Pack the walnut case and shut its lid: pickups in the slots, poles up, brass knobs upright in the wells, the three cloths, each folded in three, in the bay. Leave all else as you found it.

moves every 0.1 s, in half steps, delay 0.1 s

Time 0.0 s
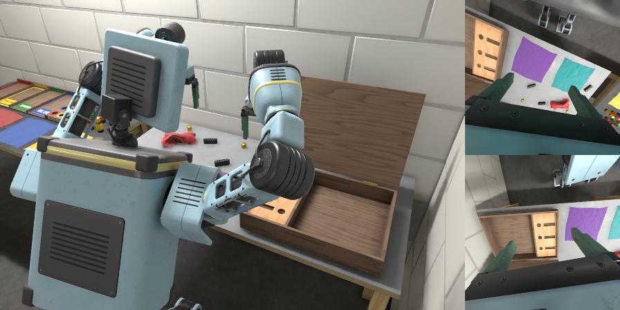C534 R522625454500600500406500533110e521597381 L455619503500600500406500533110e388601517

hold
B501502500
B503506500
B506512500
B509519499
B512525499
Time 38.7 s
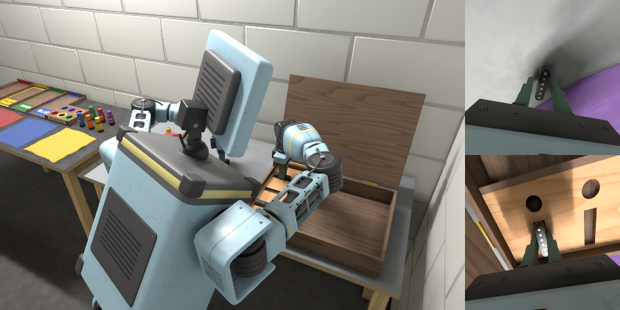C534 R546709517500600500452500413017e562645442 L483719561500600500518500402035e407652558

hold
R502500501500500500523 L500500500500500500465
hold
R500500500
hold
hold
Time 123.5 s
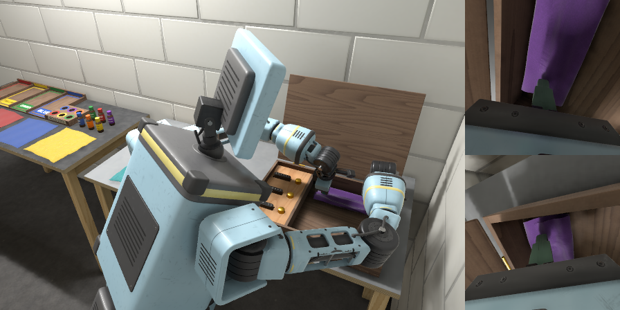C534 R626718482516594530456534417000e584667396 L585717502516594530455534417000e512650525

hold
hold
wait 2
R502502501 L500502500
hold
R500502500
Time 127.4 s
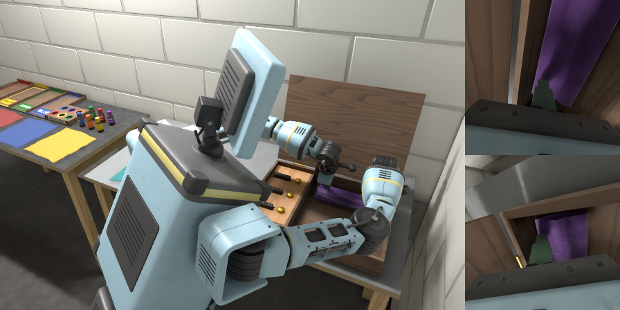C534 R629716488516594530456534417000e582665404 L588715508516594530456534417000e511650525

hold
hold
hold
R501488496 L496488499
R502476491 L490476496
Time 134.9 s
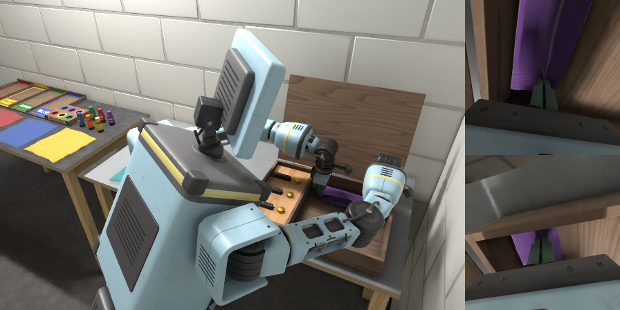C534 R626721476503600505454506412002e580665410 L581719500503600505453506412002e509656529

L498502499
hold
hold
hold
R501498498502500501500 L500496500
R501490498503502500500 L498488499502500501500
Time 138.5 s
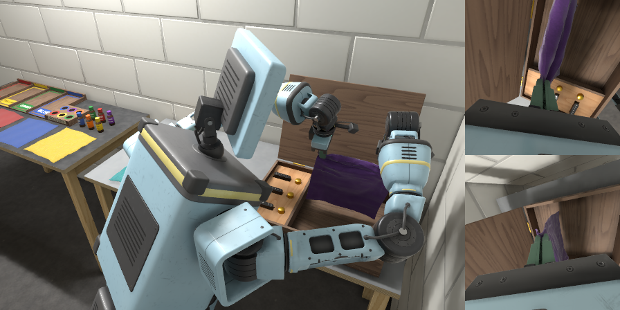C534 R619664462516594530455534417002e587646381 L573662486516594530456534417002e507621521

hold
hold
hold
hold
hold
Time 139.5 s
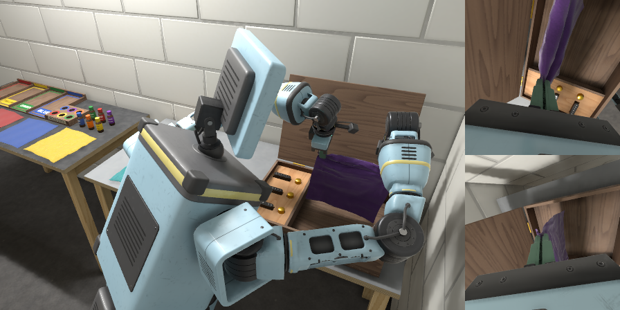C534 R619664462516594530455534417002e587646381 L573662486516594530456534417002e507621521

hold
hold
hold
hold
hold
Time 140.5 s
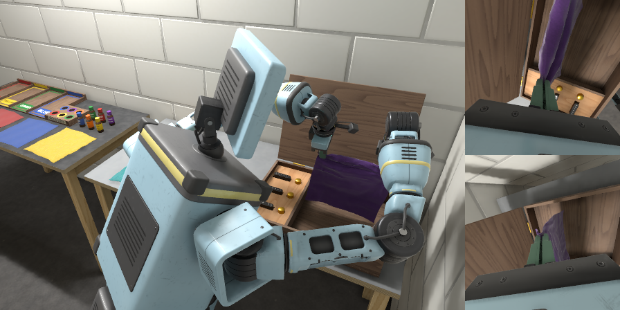C534 R619664462516594530455534417002e587646381 L573662486516594530456534417002e507621521

hold
hold
hold
hold
hold
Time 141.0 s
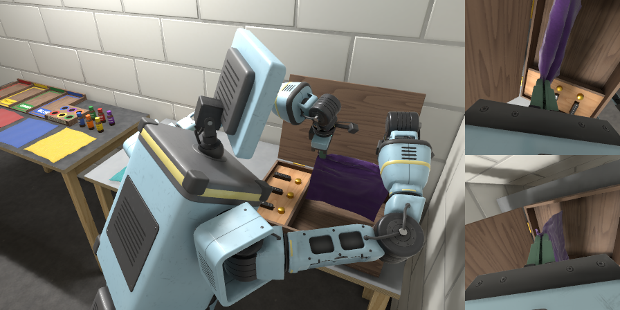C534 R619664462516594530455534417002e587646381 L573662486516594530456534417002e507621521

hold
R502504504 L503502503
R503506508 L505506507
R507510514 L508512512
R510512519 L510514516
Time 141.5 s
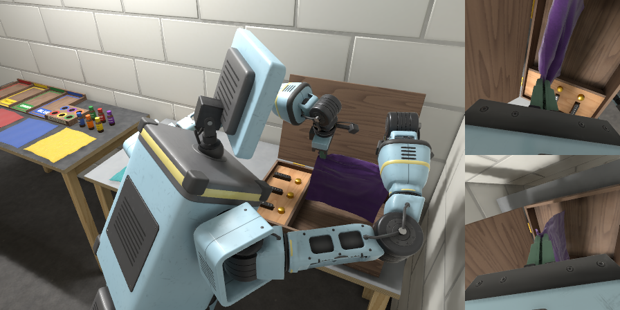C534 R620665464516594530455534417002e587646383 L574664488516594530456534417002e507622521

R512516523 L511516520
R513518525 L513518525501502498500
R513520527 L513522527
R513522527 L513522527
R513522525 L513522525
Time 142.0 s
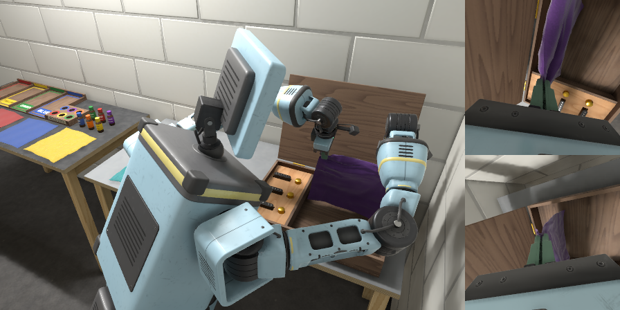C534 R623670471516594530455534417002e586648389 L578669494516594530455534418002e507626524

R513522525 L513522522
R512524523 L513524522
R512526523 L512524523
R512526523 L510526522
R511526520 L510526522
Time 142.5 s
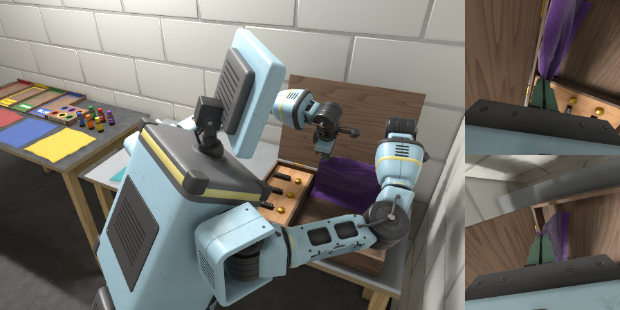C534 R627677477516594530455534417002e585650395 L581676500516594530455534418002e507630526

R511526520 L511526520
R513526522 L511526520
R512526523 L511528520
R510526522 L511526520
R508524518 L508522518
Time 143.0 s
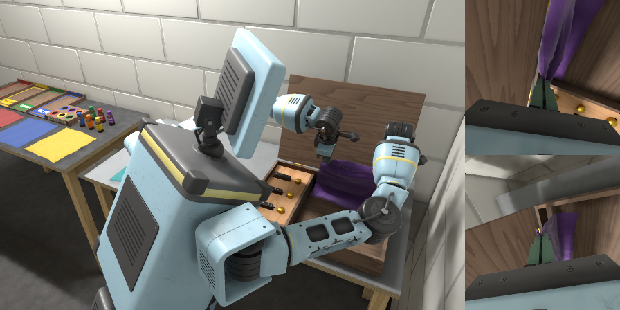C534 R630684483516594530456534417002e584652402 L584683506516594530455534417002e508634528

R508520515 L508518515
R506514511 L506514511
R503510508 L503510508
L502506504
R502500501
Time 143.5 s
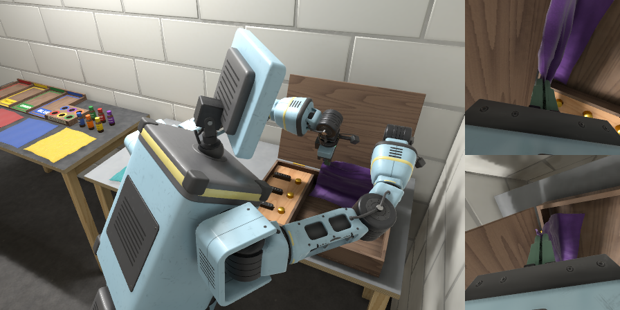C534 R631688485516594530456534417002e583653405 L585686509517594530455534418002e508636528

hold
hold
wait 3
R498496499 L498496499
R497494495 L497494495
R495490490 L495490490
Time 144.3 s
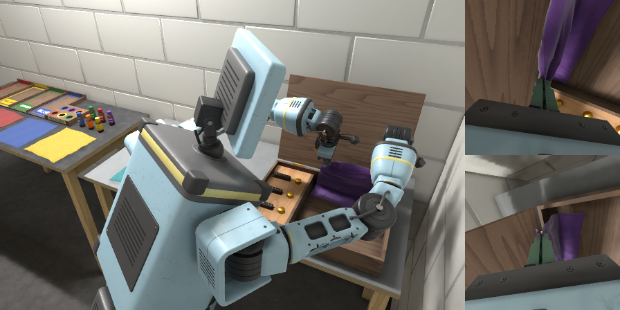C534 R631687485516594530456534417002e583653405 L585686508517594530455534418002e508636528

R495488488 L494488489
R493482486 L493486486
R490480484 L492484485
R492478482 L490482481
R490480481 L490480481502498501500
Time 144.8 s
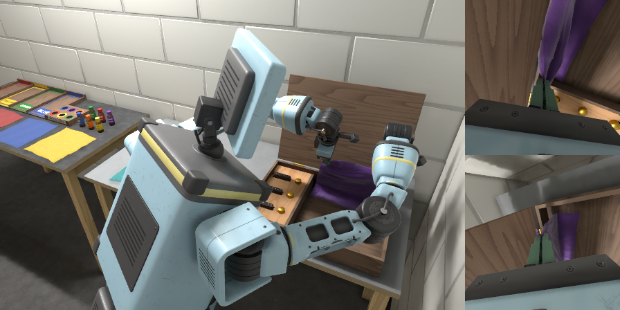C534 R629683481516594530456534417002e584652400 L583682505517594530455534418002e508633528

R489478482 L492480482
R492478482 L492482482
R492478482 L490482484
R490480481 L490480484
R489478482 L490480484
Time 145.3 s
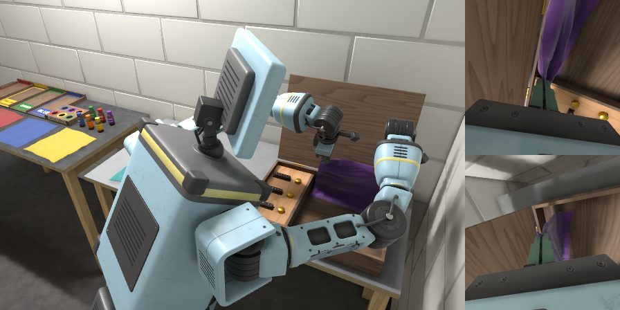C534 R627677477516594530455534417002e585651395 L581677500516594531456535417002e508630526

R489478482 L492482482
R492478482 L492482482
R492480482 L490482481
R490480481 L490482481
R489480480 L490482481
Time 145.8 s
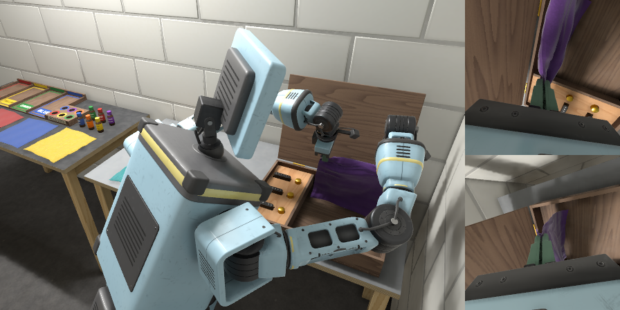C534 R624671472516594530456534417002e586649390 L578672495516594531456535417002e508627524

R489482480 L490482484
R492482482 L492482485
R493482486 L493482486
R494484489 L494484489
R495488490 L495490493
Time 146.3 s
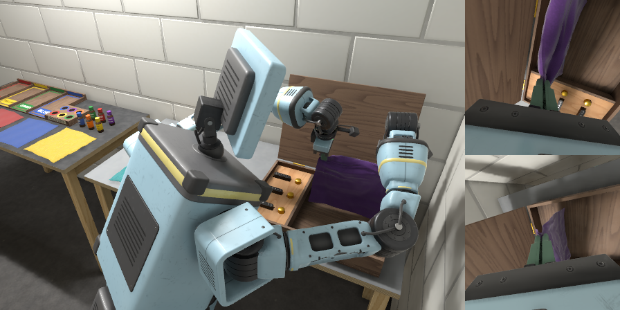C534 R621666467516594530455534417002e586648386 L576667491516594531456535417002e507624522

R497490495 L498494496
R500496497 L500496497
hold
hold
hold
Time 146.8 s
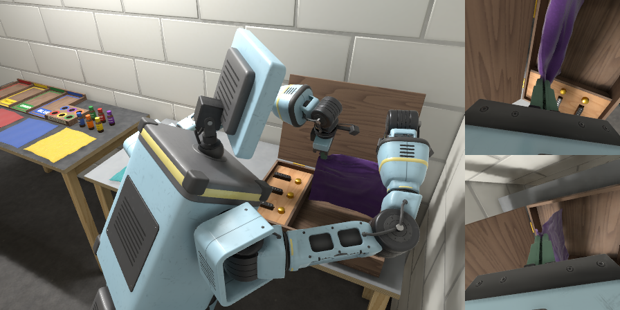C534 R621664466516594530455534417002e586647386 L575666490516594531456535417002e507624522

hold
hold
hold
hold
hold
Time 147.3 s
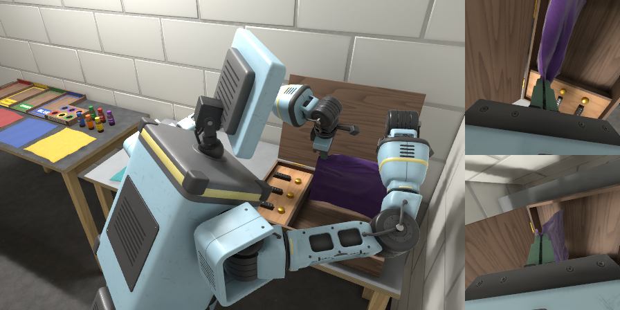C534 R621664466516594530455534417002e586647386 L575666490516594531456535417002e507624522

hold
hold
R500502503 L500504503
R503506505 L503508505498500499500
R506512511 L503514508
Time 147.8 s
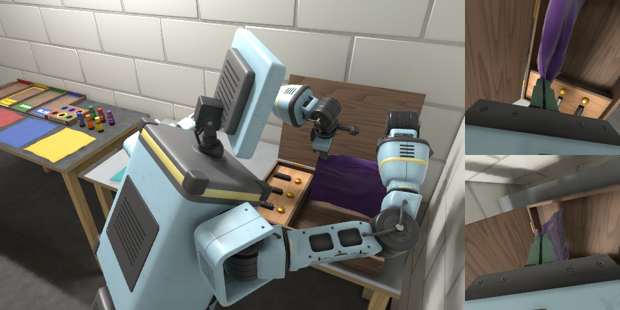C534 R621665467516594530455534417002e586648386 L576667490516594530456534417002e507624522

R507514514 L505518512
R508516518 L508520515
R511516520 L510520519
R513518522 L511520520
R513518522 L512520523
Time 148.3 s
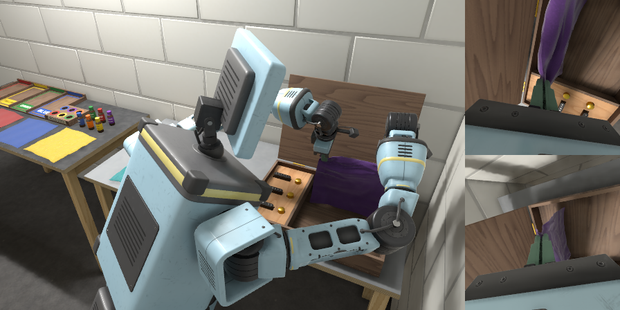C534 R624669471516594530455534417002e586649391 L578672495516594530456534417002e507628525

R511520520 L510520522
R510522519 L511522520
R510524519e498502517 L510524519
R510524519e498500517 L510524519500500500500
R508522518 L510522519
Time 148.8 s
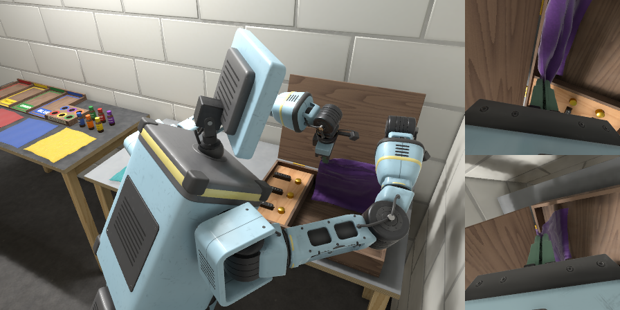C534 R627676477516594530455534417002e585650395 L581678500516594530456534417002e508631526

R508522518 L510524519
R511522518 L510526519
R511522518 L510524519
R508524518 L508524518
R508522518 L508524518
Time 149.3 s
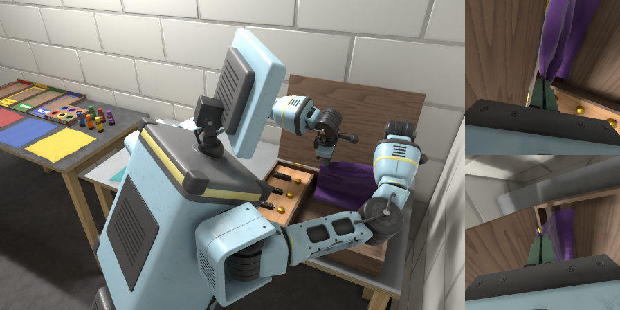C534 R629682481516594530456534417002e584652400 L583685505516594530456534417002e508635528

R510520516 L508522515
R508516512 L508516512
R505514510 L506512511
R503508508 L503510508
R502504504
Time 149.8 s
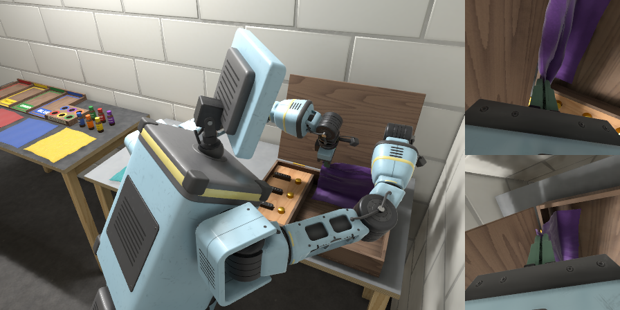C534 R631686485516594530456534417002e583653404 L585689509516594530456534417002e508638528

hold
hold
hold
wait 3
R502502501 L502502501
R505504504 L502504504
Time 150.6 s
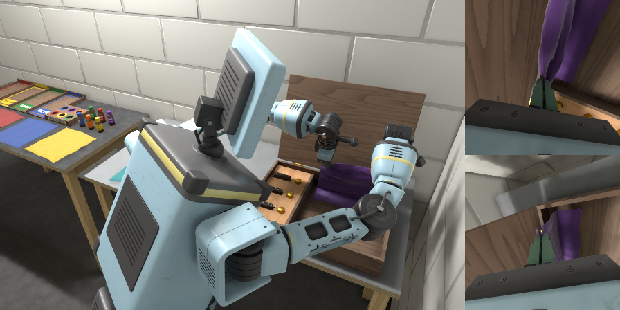C534 R631686485516594530456534417002e583653405 L585689509516594530456534417002e508638529

R505508507 L505508507
R503510508 L505510510
R503512508 L503512508
R503514505 L503512505
R500518497 L498514499
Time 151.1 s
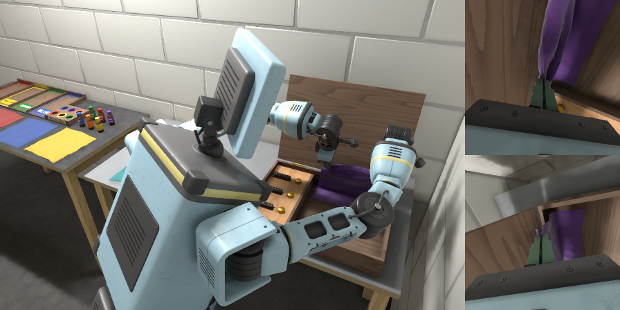C534 R632689487516594530456534417002e582654407 L586692511516594530456534417002e508639529

R495520488 L495518490
R492520482 L492520485
R490520481 L490520481
R490522478 L490520481
R489522480 L490520481
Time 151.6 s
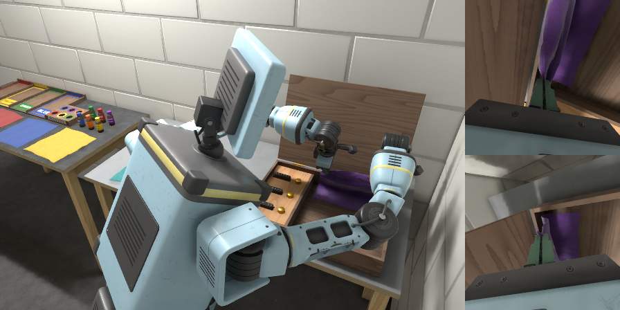C534 R630695482516594530456534417002e584659400 L584697507516594530456534417002e508642529

R490520481 L490520481
R489520480 L489520480
R489518480 L489520480
R490518478 L490518478
R490518478 L490516481
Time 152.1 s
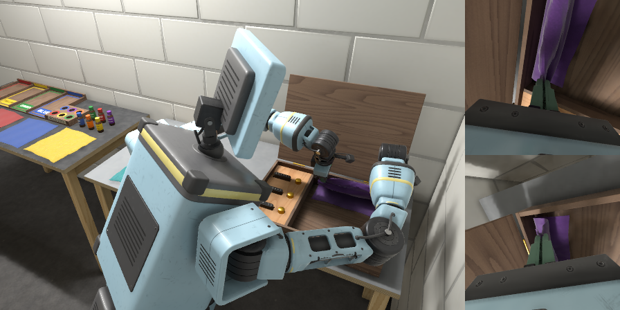C534 R627700477516594530456534417002e585663392 L581702501516594530456534417002e509644529

R488520477e505506473 L489518480
R490520478 L489518480
R489518480 L490518478
R489518480 L490518478
R489518480 L489518480
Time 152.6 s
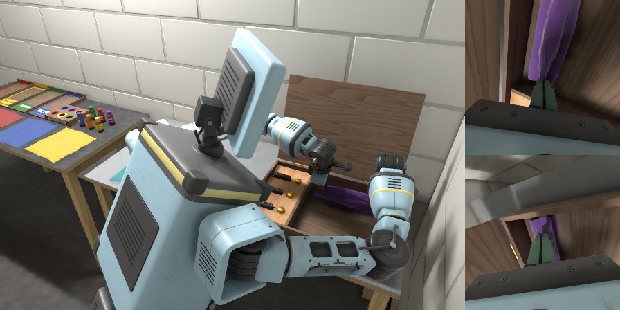C534 R624705471517594530456534417002e586666384 L579707496516594530456534417002e510646528

R492522485 L489518482
R498522496 L492518488
R505524507 L498520499
R508522515 L505520510
R511518520 L510516519
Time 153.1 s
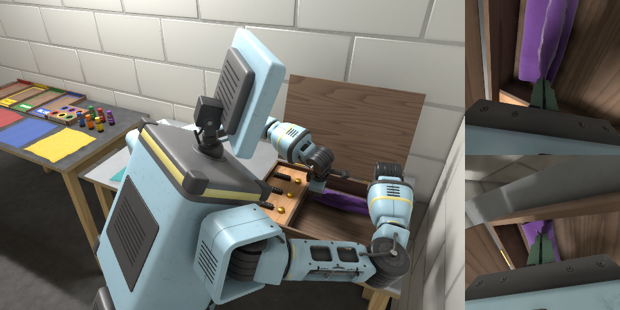C534 R623711470516594530456534417002e585669384 L577712494516594530456534417002e510649527

R513514525 L512510523
R513512527 L513506525
R515510526 L515504526
R513510525 L513504525
R512508523 L512504523
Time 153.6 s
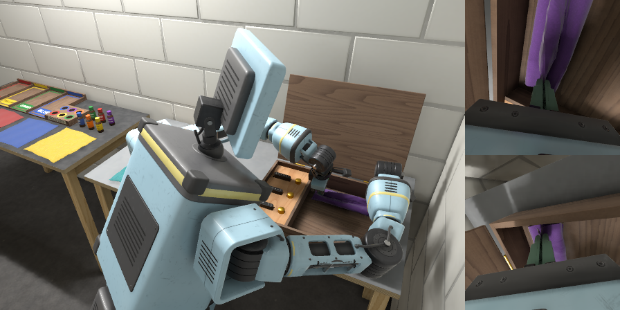C534 R627715477516594530456534417002e584670392 L581714500516594530456534417002e510650528

R511508520 L510504522
R510508519 L510504519
R508506515 L508504515
R508504512 L506504511
R505504510 L505502510
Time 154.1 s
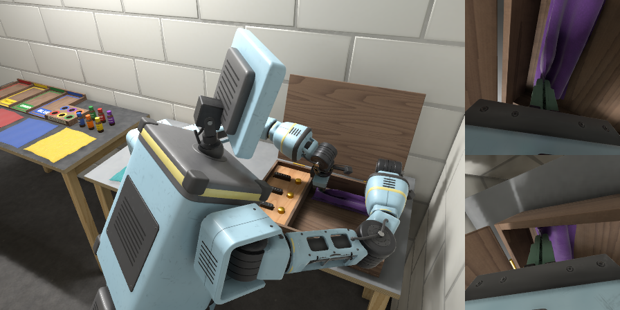C534 R630716482516594530456534417002e583670398 L583715505516594530456534417002e509651529

R503502508 L503502508
hold
hold
hold
R502500501500500500510 L502498501502500501510
R503500505500500500514 L503498505502500501514
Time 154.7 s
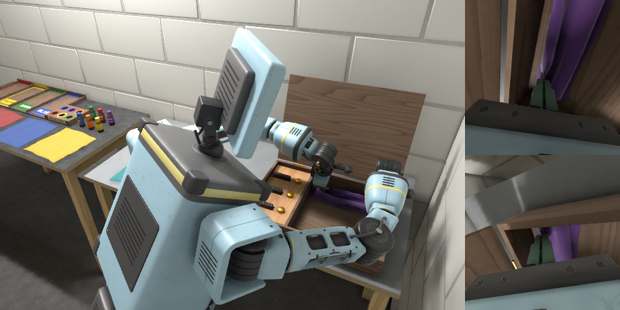C534 R630717483516594530456534417002e582669400 L584716506516594530456534417002e510651529

R503498508 L505498507
R503498508 L505498507
hold
L500498500
hold
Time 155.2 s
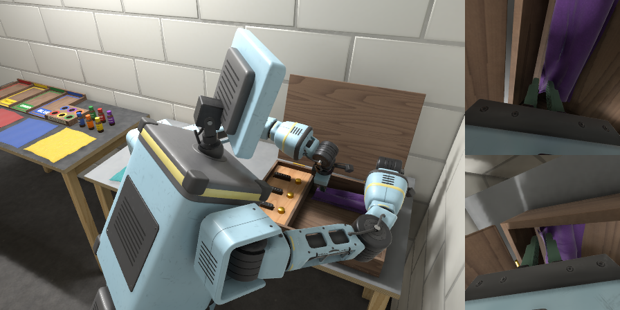C534 R631717484516594530456534417016e582669402 L585715507516594530456534417016e510651528

hold
hold
R499492502e504504501 L502492501
R499482502 L502484504
R498470499499502502500 L500472503
R498460496499502502503 L500460500498500499503
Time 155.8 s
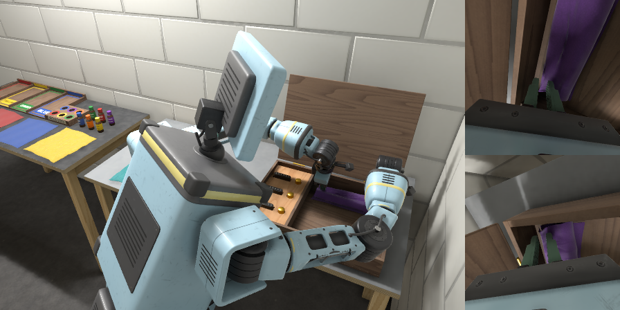C534 R631713484516594530455534417016e583668402 L585711508516594531456534417016e509650529

R492460491 L492460493
R489458485499498502506 L489458488497500500500
R486456480 L486456483499500502503
R484456478499500502500 L484456478499500502505
R483458477496500502500 L483458477497500503500
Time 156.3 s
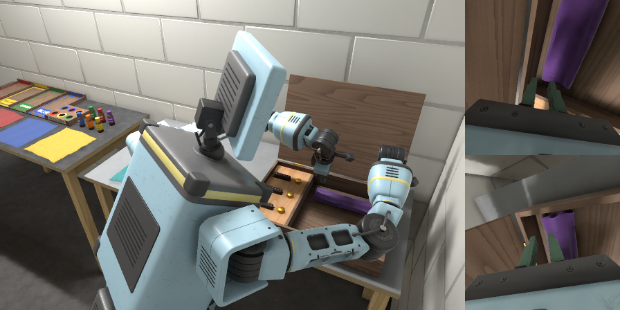C534 R628701480515595529455533417022e585664397 L582700504516594529455533417024e508644530

R483460477496500502506 L483460477496500502504
R480466474496500502500 L480466474496500502500
R474470469496500502504 L474472469496500502504
R471476467496500502500 L471474467496500502500
R471478467496500505500 L471476467497500503500
